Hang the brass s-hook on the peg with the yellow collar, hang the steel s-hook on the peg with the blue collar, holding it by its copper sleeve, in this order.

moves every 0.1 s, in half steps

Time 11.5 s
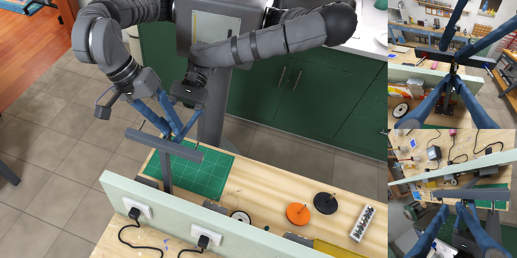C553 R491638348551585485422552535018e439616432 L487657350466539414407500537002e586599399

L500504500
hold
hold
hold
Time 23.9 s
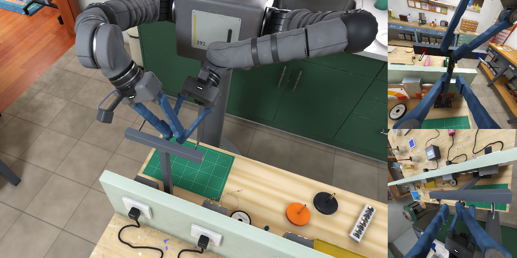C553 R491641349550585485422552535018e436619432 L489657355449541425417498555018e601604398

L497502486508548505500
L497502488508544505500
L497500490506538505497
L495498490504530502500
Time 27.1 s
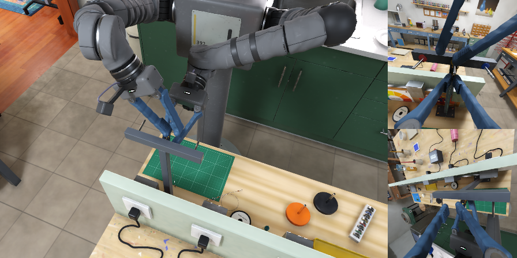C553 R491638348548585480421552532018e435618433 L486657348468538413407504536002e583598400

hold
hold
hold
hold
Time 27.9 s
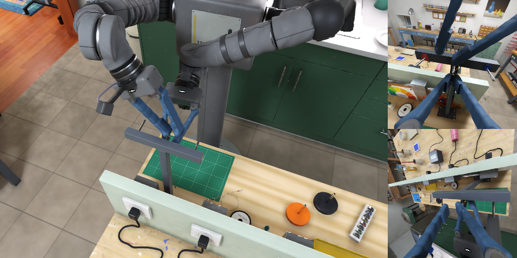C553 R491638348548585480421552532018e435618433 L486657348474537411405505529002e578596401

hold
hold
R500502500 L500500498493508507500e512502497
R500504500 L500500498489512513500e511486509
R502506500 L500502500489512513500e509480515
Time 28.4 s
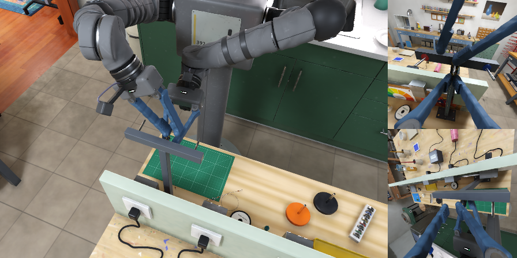C553 R491639348548585480421552532018e434618433 L486657348471533410405503532002e579596401

R502506500 L500504500e501482514
R500506502 Le497490508
R500508500 L500504500
R500508500
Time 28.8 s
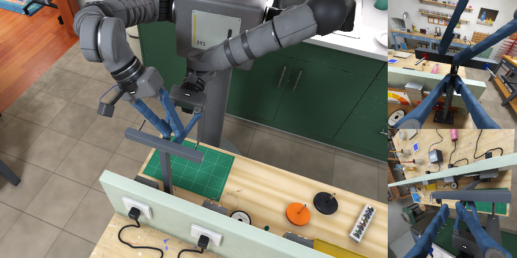C553 R491640348548585480421552532018e434619433 L486657348467530411406501535002e579594403

R500508500 L500502500
L500502500
R500506502
hold
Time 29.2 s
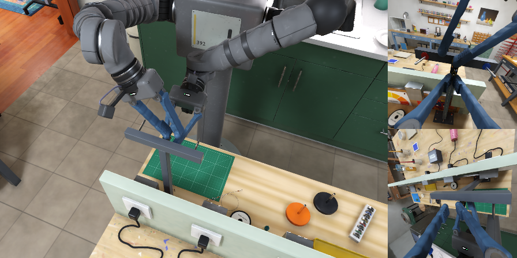C553 R491641348548585480421552532018e433620433 L486657348467530410406501535002e579594403

R500504502
R500504500
hold
hold
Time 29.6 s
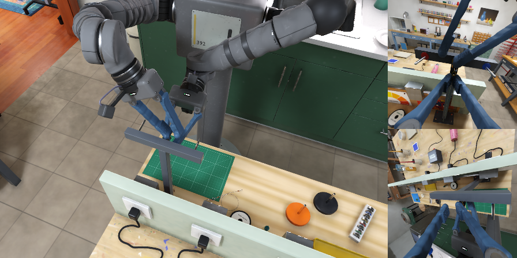C553 R491641348548585480421552532018e433620433 L486657348467530411406501535002e579594403

L500502500500500500507
R502504500498500500500
R502504500498500502500
R500504500498500502500
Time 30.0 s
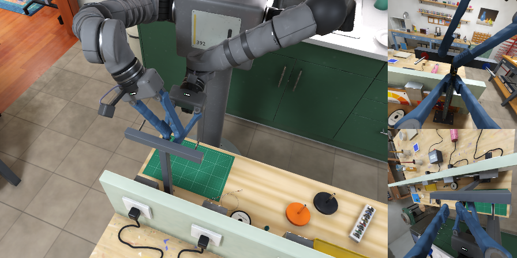C553 R491641348548585479421552531018e432620433 L486657348467530410406501535003e579594403

hold
hold
hold
hold
hold
L500500500
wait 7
L500500500500500500518
hold
hold
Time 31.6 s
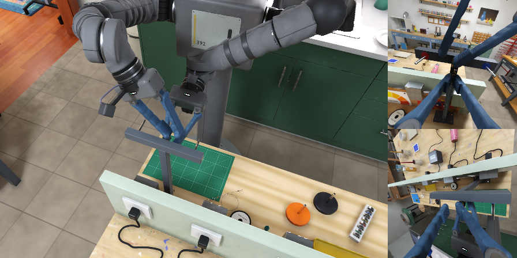C553 R491641348548585479420552531018e432620433 L486657348467530411406501535003e579594403

hold
hold
hold
hold
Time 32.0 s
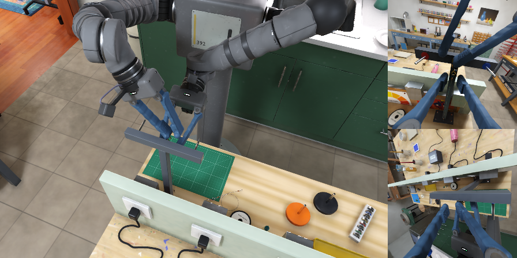C553 R491641348548585479420552531018e432620433 L486657348467530411406501535024e579594403

L500500502
L501500506
L505500512
L509500517
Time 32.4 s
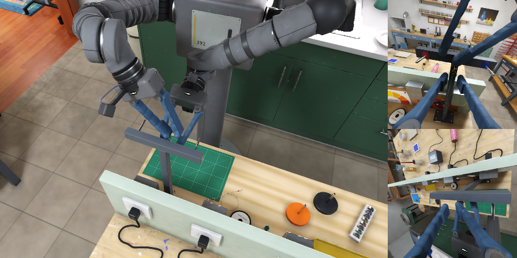C553 R491641348548585479420552531018e432620433 L487657349467530411406501535024e579594403

L510500523e503486512
L510498525e503484514
L510500525e501484514
L510500521e501488510
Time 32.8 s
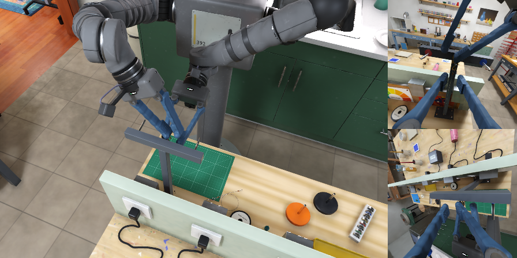C553 R491641348548585479420552531018e432620433 L489657353467530411406501535024e579591405

L507502517e501492508
L505500512
hold
hold
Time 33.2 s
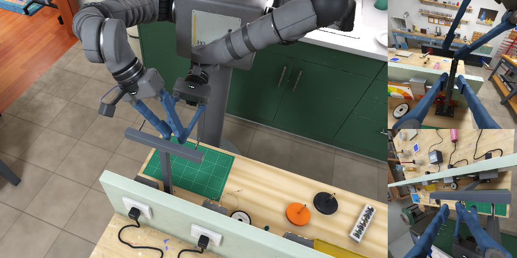C553 R491641348548585479420552531018e432620433 L489657355467530411406501535024e579590406

hold
hold
R500502500498500500500
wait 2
R500504500498500502500
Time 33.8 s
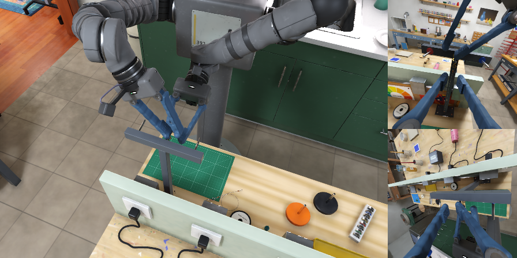C553 R491641348548585478420552530018e432620433 L489657355467530411406501535024e579590406

hold
R500502500498500502500
R500502500498500502500
R500502500496500502500
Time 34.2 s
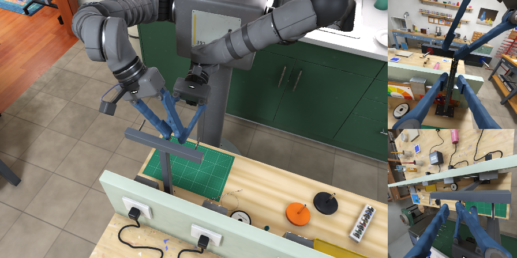C553 R491641348547585477420552530018e431620434 L489657355467530411406501535024e579590406

R500502500496500502500
R500502500496500502500
R500502500496500502500
R500502500496500502500
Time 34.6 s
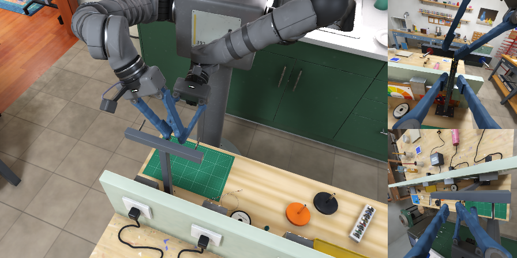C553 R491641349546585475419552528018e430620434 L489657355467530411406501535024e579590406

hold
hold
hold
R500500500 L505500512
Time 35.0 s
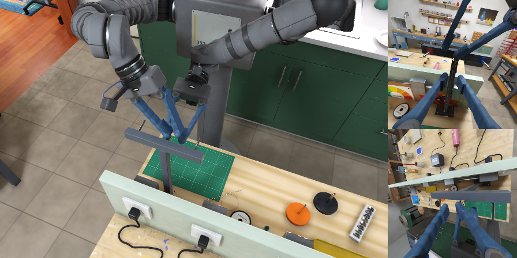C553 R491641349546585474419552528018e429621434 L489657355467530411406501535024e579590406

R500498500 L512502527500502500497
R502494502 L519508538502502498500
R502486502 L525516540507504495500
R500476504 L529528531513506489500e532494503
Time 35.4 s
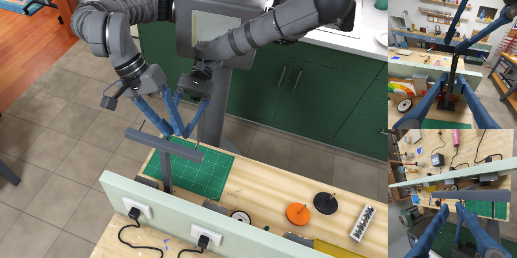C553 R491640349546585474419552528018e430620435 L492659361466532412407502537022e581589407

R493470505 L532540521520510482500
R477474512502500498500 L535552511526514476500
R456484516504500498500 L536562505531518473500
R442492519506500497500 L538568501533520469500
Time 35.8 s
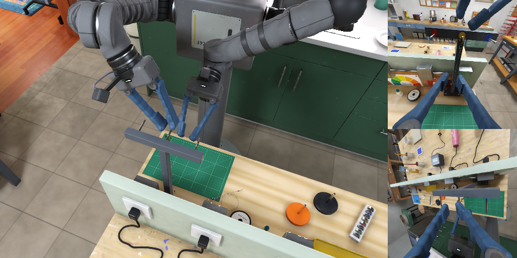C553 R487636351546585475420552529018e429618436 L498668363465549420411508545021e590590406

R436498518508500497500 L540572500533520469500e563522488
R436500520508500497500 L540572500533520469500e553520493
R438502519508500497500 L542572502535520469500e543518494
R452506516 L542572502535520469500e535518493
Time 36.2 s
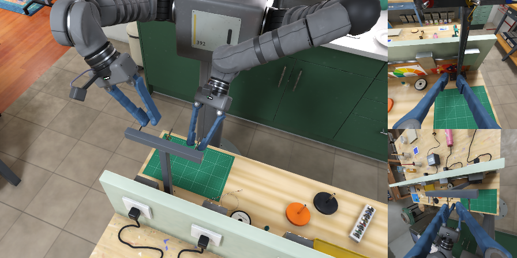C553 R476636354548585478421553531018e424618439 L505680363467569436419514557021e599594404

R469510509504500498500 L542570502535520469500
R486512505 L542570502535520469500
L542570500533520469500e512532479
L542570500533520469500e510544473
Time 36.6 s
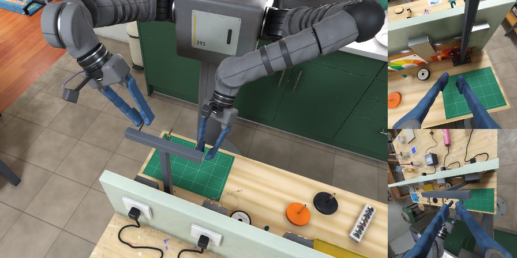C553 R473637355549585479421553532018e421619440 L512692363475585454429516568021e603597402

L542570502533520469500e503544470
R500500500 L544570502535520469500
L542568502533520469500
L544568502533520469500
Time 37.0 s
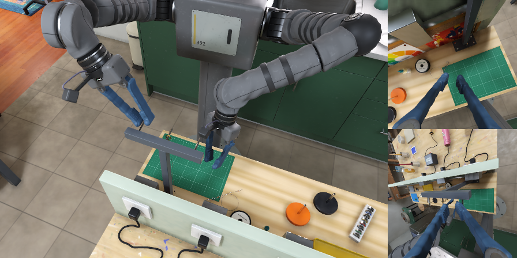C553 R473637355548585479421553532018e421619440 L520703363487596474440513579021e602605397

L544568502533520469500e470544471
L544568502533520467500e469554467
L542566500533520467500
L537564495533520469500
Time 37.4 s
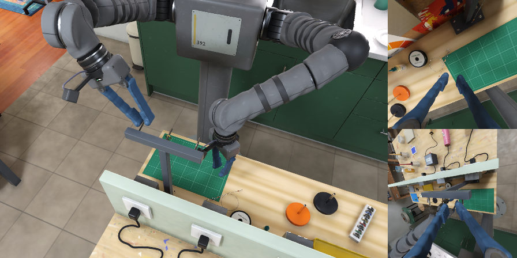C553 R473637355548585479421552532018e421619440 L527715363504600493451507587021e597613392

L531562489531518471493e440554473
L522560480526514476500e446564473
L513560471518510482500e456572474
L502560460509506489500
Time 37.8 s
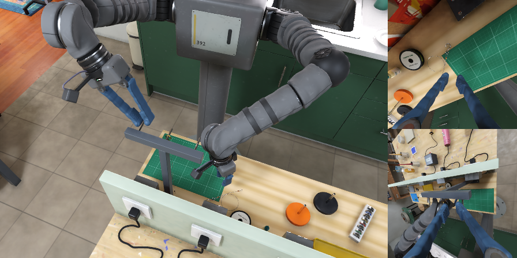C553 R473637355548585479421552532018e421619440 L530725360517598507459500591015e588623387

L494558453505504494500
L488546455
L487532463
L492518477
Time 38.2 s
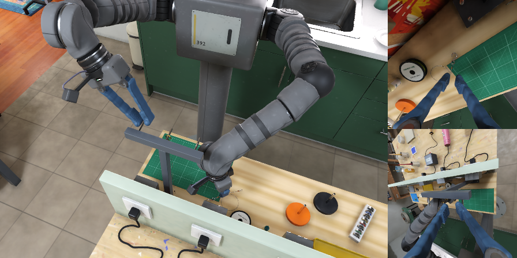C553 R473637355548585479421552532018e421619440 L529732353519598509460499592014e582631385

hold
hold
hold
hold
L498510498498500500497
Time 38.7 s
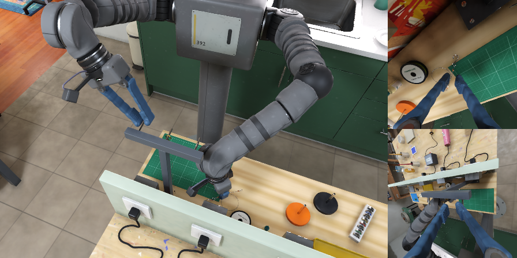C553 R473637355548585479421553532018e421619440 L528733352519598508460500592014e581632385

L496520498500502500500
L496528498500502500500
L498528498
L500524498
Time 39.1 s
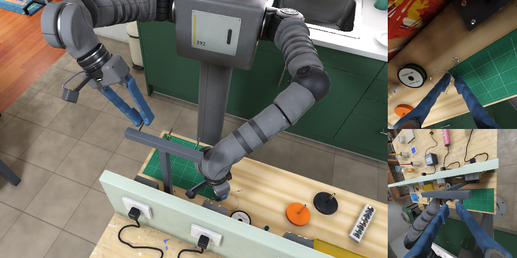C553 R473637355548585479421553532018e421619440 L528736352519598508461500592011e580635384

L500520500
L500514500
hold
L500506500
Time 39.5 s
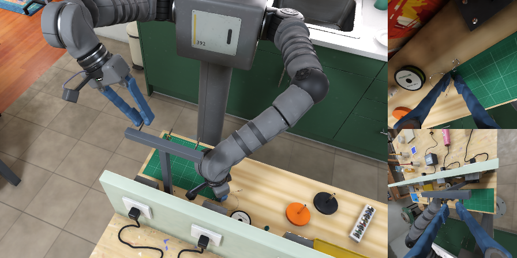C553 R473637355548585479421553532018e421619440 L528738352519598508461500592011e580636384

L500506500500502500495
L500506500500502500495
L500506500500502500495
hold
L500504500500500500495
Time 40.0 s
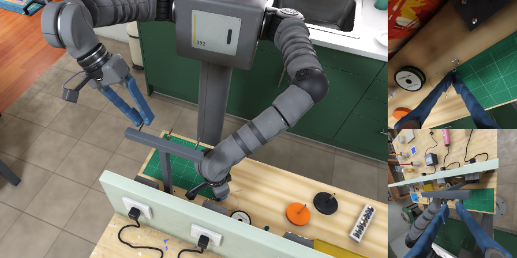C553 R473637355548585479421553532018e421619440 L528739352519598508462500592000e580636384

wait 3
L500504502
L500504504
L497504506
hold
L497504508
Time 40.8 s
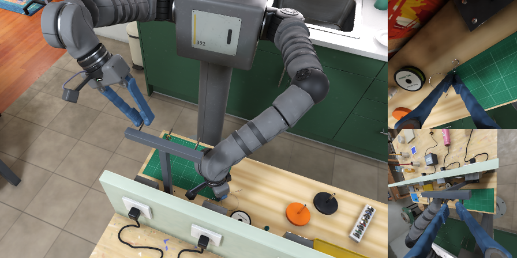C553 R473637355548585479421553532018e421619440 L528739352519598507461501592000e580636384

hold
hold
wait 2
L500502500
L500498500
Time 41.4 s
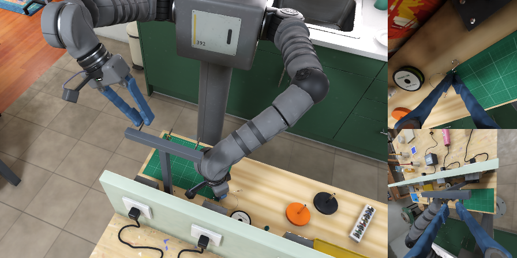C553 R473637355548585479421553532018e421619440 L528739352518598507461500592000e580636384

L500494500
L500488500
L500482500
L500478500
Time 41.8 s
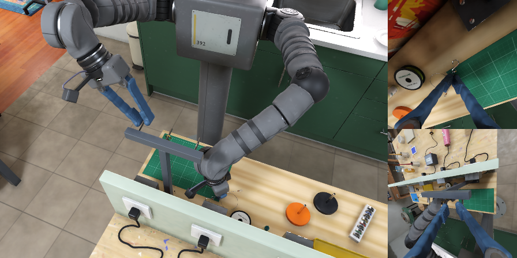C553 R473637355548585479421553532018e421619440 L528737352519598507461500592000e580635384

L500482500
hold
hold
hold
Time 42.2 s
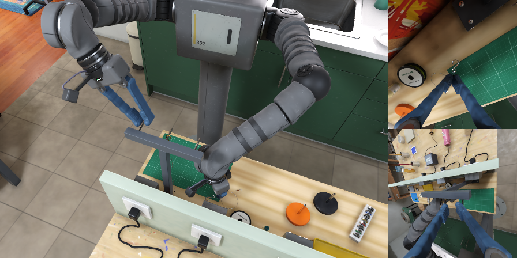C553 R473637355548585479421553532018e421619440 L528735352519598508461500592000e580634385

hold
L505492509
L512482519
L521468532
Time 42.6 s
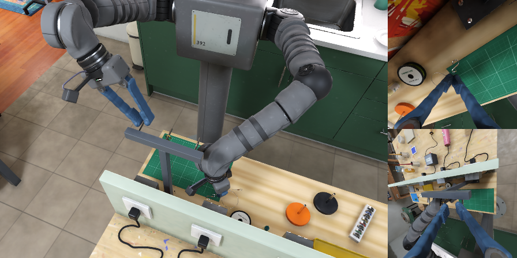C553 R473637355548585479421553532018e421619440 L528734353519598507461500592000e581633385

L524456542
L522446548
L516442550
L504444543495496506500
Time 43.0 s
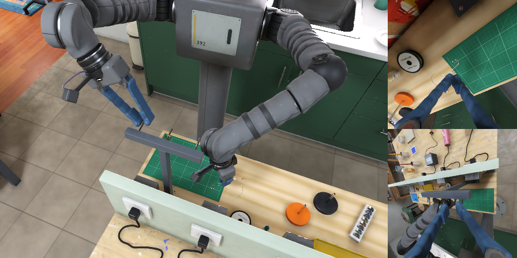C553 R473637355548585479421553532018e421619440 L532726361518598507461501592000e589625387

L493446534491492513500
L480448524482486522500
L468444519477484528500
L454440516473482532500
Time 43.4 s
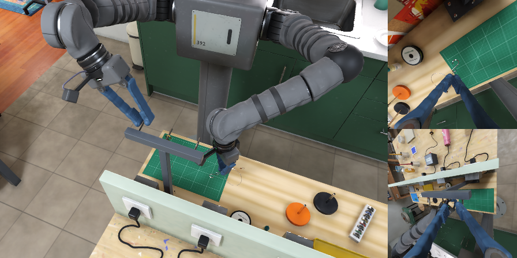C553 R473637355548585479421553532018e421619440 L529717366508600499455505589000e598619389

L447438513473482534500
L443438511473480534500
L441436511473480534500
L441436511471480534500
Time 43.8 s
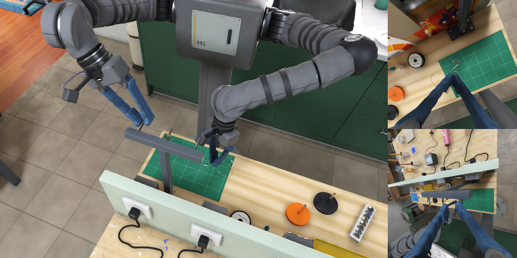C553 R473637355548585479421553532018e421619440 L520707368490598483444509583000e604615392

L441434511471482534500
L441436511471482534500
L441434511471482534500
L441434511471482534500e493476511
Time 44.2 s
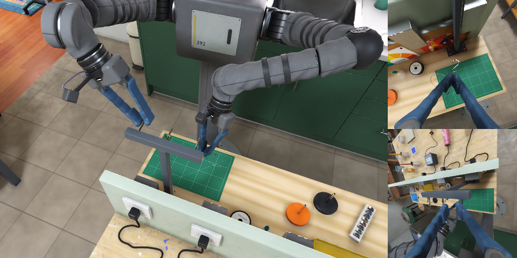C553 R473637355548585480421553532018e421619440 L510696369475590464434511574000e606612394

L443434511471482534500e485474509
L443434511471480536500e475476508
L443434511471480536500
L443434509471480534500
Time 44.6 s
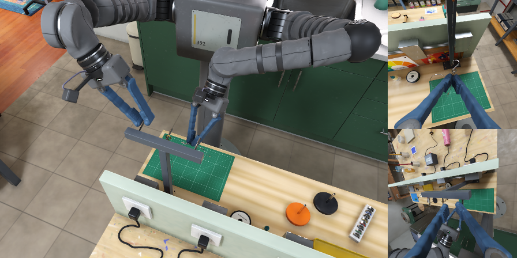C553 R473637355548585480421553532018e421619440 L501685371464577447424509564000e603608396

L441432509471482534500
L443432511471482534500
L443434511471482534500
L445432513471480534500
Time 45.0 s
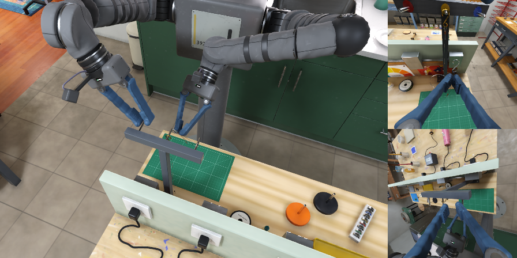C553 R473637355548585480421552532018e421619440 L491673373458559431416504555000e593604396

L445432511471480534500e410460524
L445432511471480534500e395434549
L447436511471482534500e380406586
L451444506473482530500e376398607
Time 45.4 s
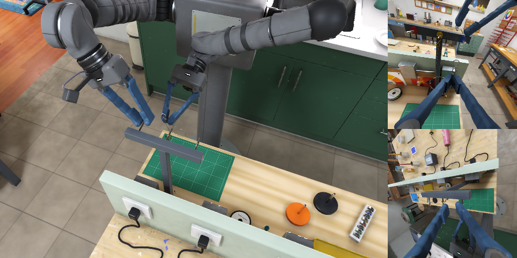C553 R473637355548585480421552532018e421619440 L482662375457538418411495545000e577594403

L460456496476484526500e386416610
L467468485482488518500e417450577
L470478473489492511500e448480542
L471490463e473500512
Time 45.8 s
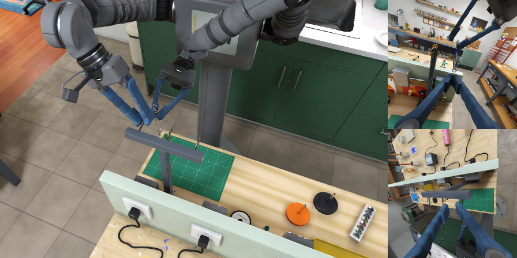C553 R473637355548585480421553532018e421619440 L476656373459523411409489539000e561584417

L474498455e486508497
L480504456e493512491
L485504465e495510490
L490504477e499508494
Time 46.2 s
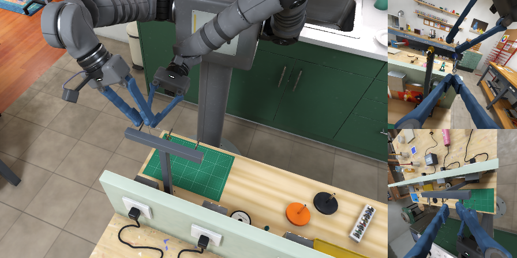C553 R473637355548585479421553532018e421619440 L472656366460522411408489538000e559585416

hold
hold
hold
hold
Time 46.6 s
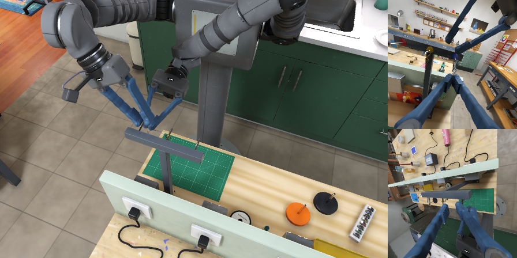C553 R473637355548585479421553532018e421619440 L471656364460522411408489539000e559586416

L496500496498504502500e486484525
R500502500498500502500 L495500490496506504500e472472548
L493502485494506503500e463470559
R500504500 L494502479496504502500e463478551
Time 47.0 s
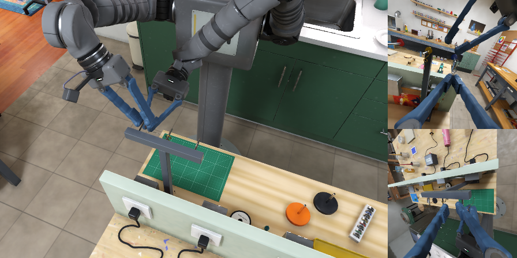C553 R473637355548585479421552531018e421619440 L470656363457519412410488541000e555582422

R500504500 L492502475498502502500e473488534
R500506502 L492504473e481498514
R500504502 L490504473e488504503
R500504500 L490506475e490506497
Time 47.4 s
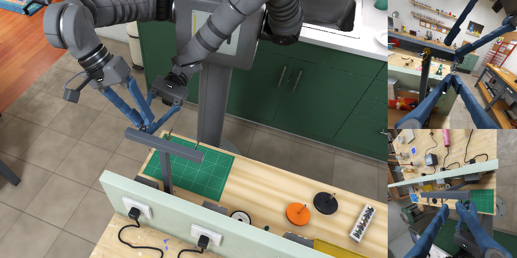C553 R473638355548585479421552531018e420619441 L469657359456518412410488542000e551581426

R500506500 L494506481e492506497
R500508500 L497506490e494504501
R500508502 L498504496e494500503
R500508502 L498504498e493500505
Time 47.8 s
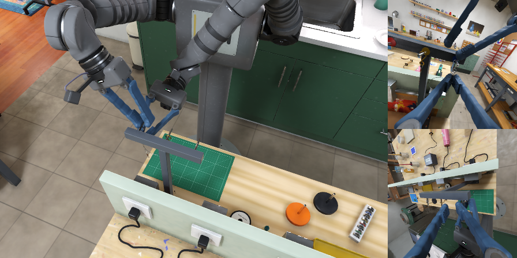C553 R473639355548585479421552531018e420620441 L468658356456518412410488542000e550582425

R500508502 Le496500504
R500508500
R500508500
R502506500
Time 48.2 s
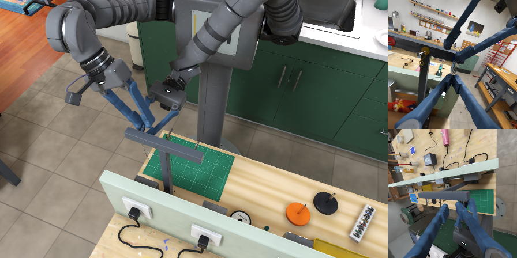C553 R473641355548585479421552531018e419621441 L468658356456518412410488542000e549582426

R502506502
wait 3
R500504500
hold
L500502500
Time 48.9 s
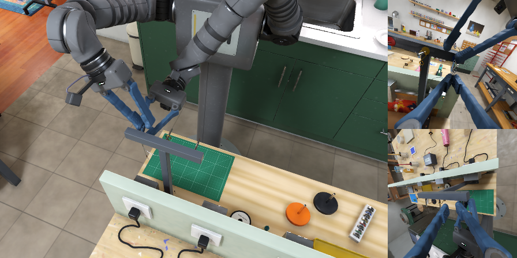C553 R473641355548585478421552531018e419621441 L468658356456518412410488542000e549582426

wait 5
L500500500
hold
L500500500500500500509
hold
hold
L500500502
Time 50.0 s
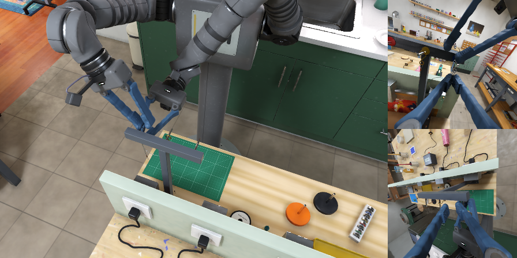C553 R473641355548585479421552531018e419621441 L468658356456518412410488542001e549582426

hold
L502500504
L503500506
L503500508
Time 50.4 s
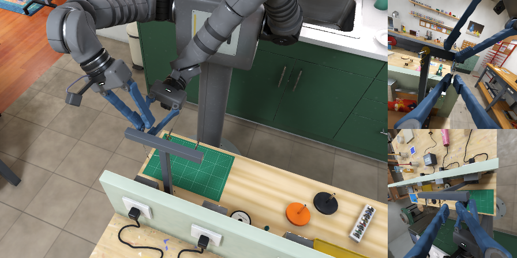C553 R473641355548585479421552531018e419621441 L468658357456518412410488542005e549582426

hold
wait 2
R500500500
hold
hold
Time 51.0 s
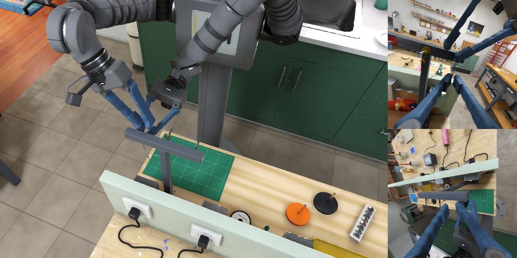C553 R473641355548585479421552531018e419621441 L468658358456518412410488542005e549582426

hold
hold
hold
hold
